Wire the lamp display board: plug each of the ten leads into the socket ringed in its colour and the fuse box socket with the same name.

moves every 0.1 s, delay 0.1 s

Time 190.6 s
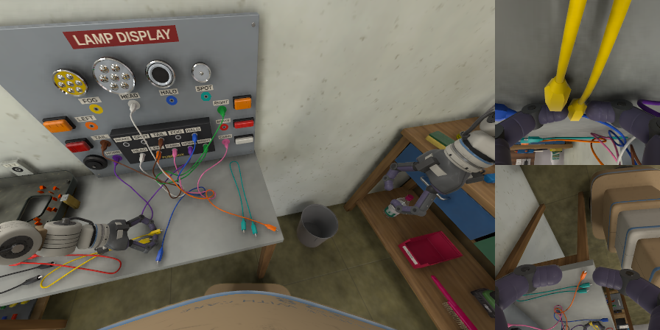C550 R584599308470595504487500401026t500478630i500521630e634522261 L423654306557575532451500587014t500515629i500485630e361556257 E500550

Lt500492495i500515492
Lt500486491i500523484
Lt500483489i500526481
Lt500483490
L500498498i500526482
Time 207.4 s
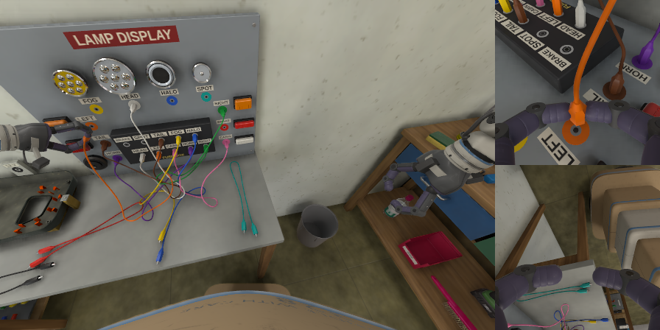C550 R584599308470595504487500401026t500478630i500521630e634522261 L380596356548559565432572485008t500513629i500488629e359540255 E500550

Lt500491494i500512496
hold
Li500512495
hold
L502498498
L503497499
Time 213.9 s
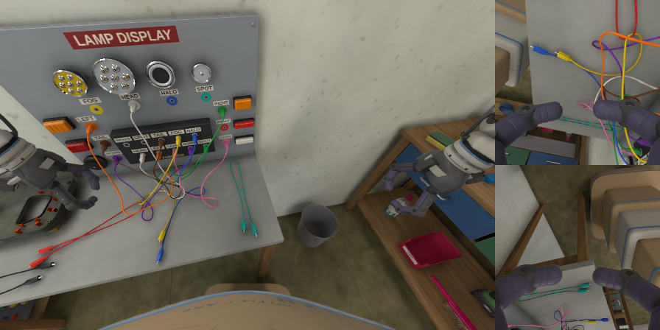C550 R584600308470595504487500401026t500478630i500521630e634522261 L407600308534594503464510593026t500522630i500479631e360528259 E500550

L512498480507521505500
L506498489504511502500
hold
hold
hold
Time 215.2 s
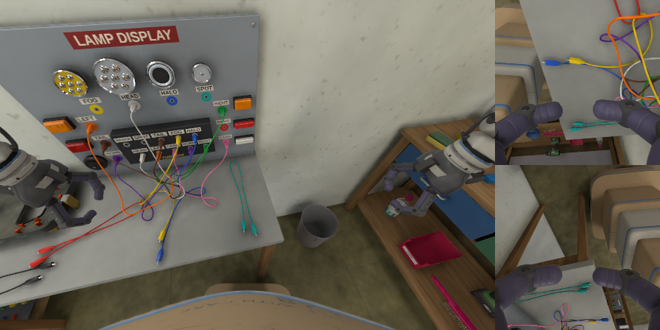C550 R584599308470595504487500401026t500478630i500521630e634522261 L411600302529596504487500599026t500522630i500479631e359528256 E500550

B500507501
B501515503
B501523505
B502532507
B502540509
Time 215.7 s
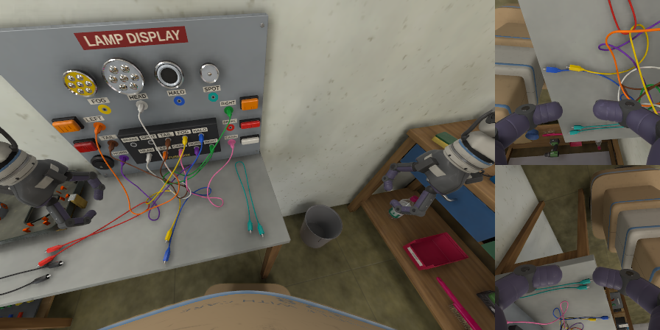C550 R583600308470595504487500401026t500478630i500521630e635522261 L410599302529596504487500599026t500522630i500479631e360528256 E500550

B502547510
B502553511
B503559512
B503565514
B503568515
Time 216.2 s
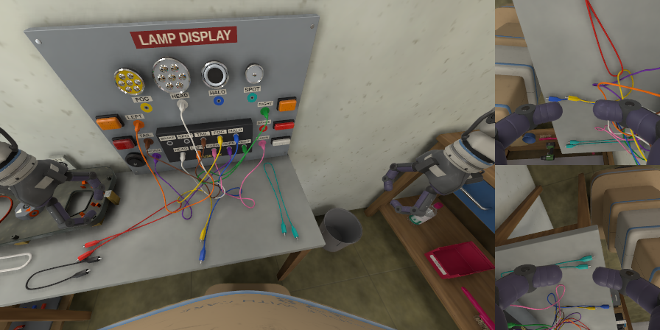C550 R583600308470595504487500401026t500478630i500521630e637522260 L411599302529596504487500599026t500522630i500479631e362529257 E500550

B503572515
B503575516
B503575516
B503576516
B503576516
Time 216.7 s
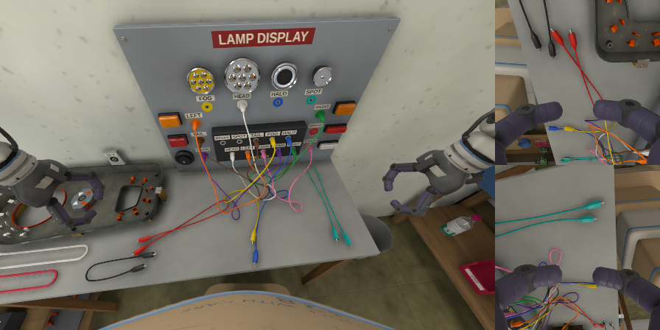C550 R584600308470595504487500401026t500478630i500521630e638522260 L411600301529596504487500599026t500522630i500479631e363528257 E500550

B503574516
B503572515
B503568514
B503563513
B503559513
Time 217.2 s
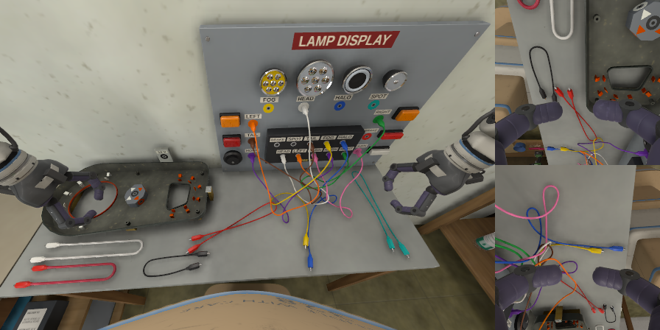C550 R584599308471595504487500401026t500478630i500521630e638522260 L411600301529596504487500599026t500522630i500479631e363528257 E500550

B502553511
B502545510
B502539508
B502531507
B501522505
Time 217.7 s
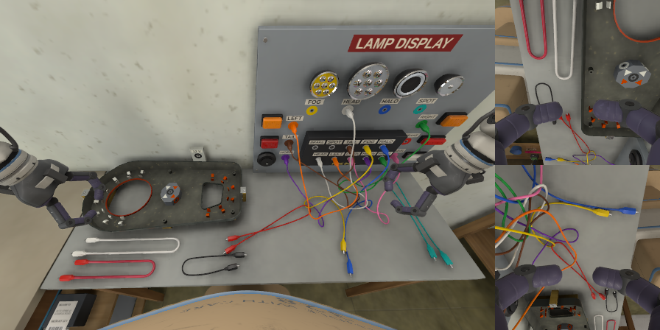C550 R584599308470595504487500401026t500478630i500521630e637522260 L412600302529596504487500599026t500522630i500479631e362528256 E500550

B500514503
B500507501
hold
hold
hold
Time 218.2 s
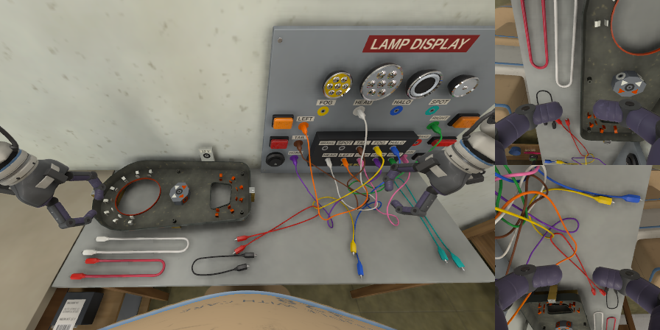C550 R584600308470595504487500401026t500478630i500521630e634523261 L411599302529596504487500599026t500522630i500479631e360528256 E500550

hold
hold
R500503486498493499500
R500509472496484497500
R500517461496475498500
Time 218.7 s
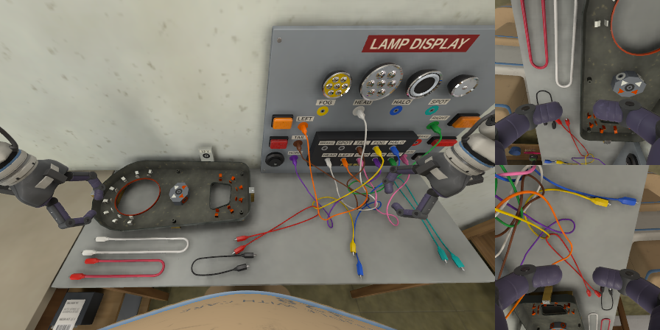C550 R584601305471596501493499400026t500478630i500521630e634523261 L411600301529596504487500599026t500522630i500479631e359528256 E500550

R499522458496468500500
R498526460495464503500
R497527465495463506500
R497529471494463509500
R496530477494464510500
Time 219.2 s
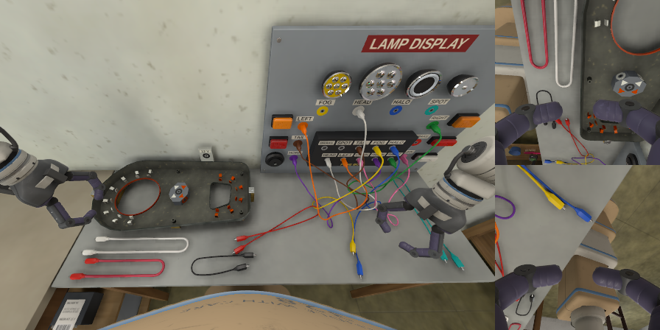C550 R583613285474594477549493413026t500478630i500521630e634526263 L411600302529596504487500599026t500522630i500479631e359528256 E500550

R496533482492464511500e481517535
R495534486490465512500e476523541
R494538490488467513500
R494540494488470511500
R496539497490477508500e458534537
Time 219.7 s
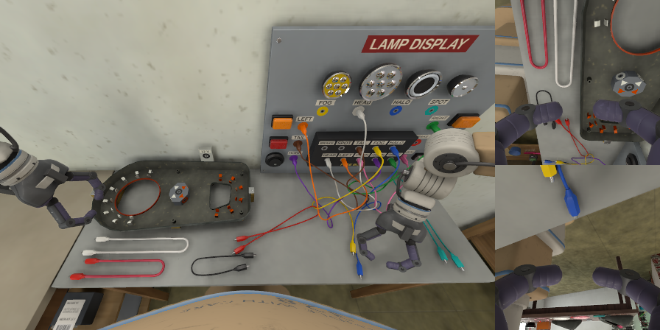C550 R580632277479582446591496458026t500478630i500521630e623536281 L411600302529596504487500599026t500522630i500479631e359528256 E500550

R497534499493484505500e465533524
R499519499497493503500e481519511
hold
R501500499
hold
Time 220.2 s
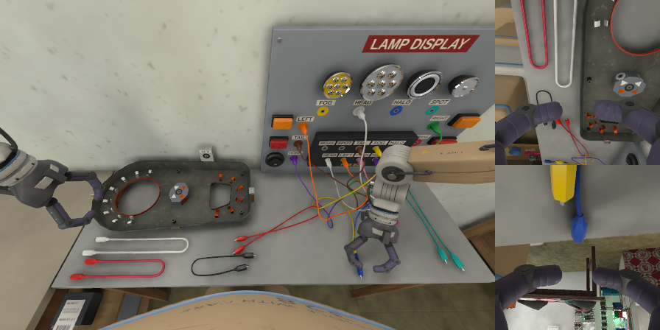C550 R580643276485575435597500477026t500478630i500521630e610548292 L411600301529596504487500599026t500522630i500479631e359529256 E500550

R501501500
R501509501
R501518502
R501520502501500499500
R500518501e493518499
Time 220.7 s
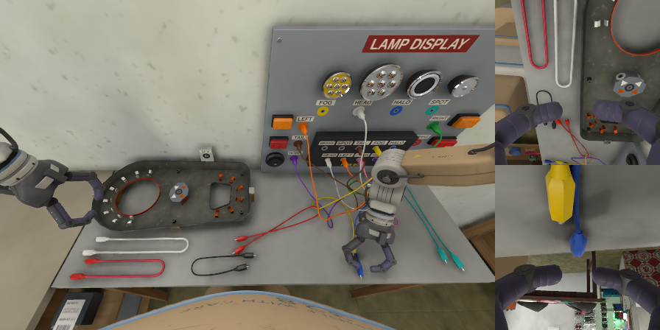C550 R580648277485575435597500477026t500478630i500521630e608551293 L411600301529596504487500599026t500522630i500479631e359528256 E500550

R500514500
R501512499t500506500i500495500
R501507499
R500504498t500505500i500495500
R501502499i500495500
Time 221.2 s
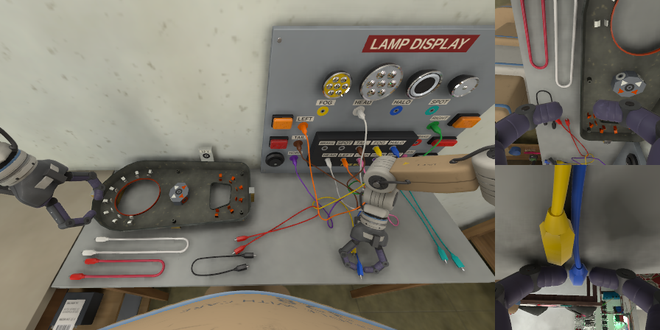C550 R580654278485575436597500477017t500483629i500517630e605557293 L411600301529596504487500599026t500522630i500479631e360529256 E500550

Rt500502501
Ri500496501
R502502499500501500500t500501499i500496498
Rt500508495i500485491
Rt500514490i500477483
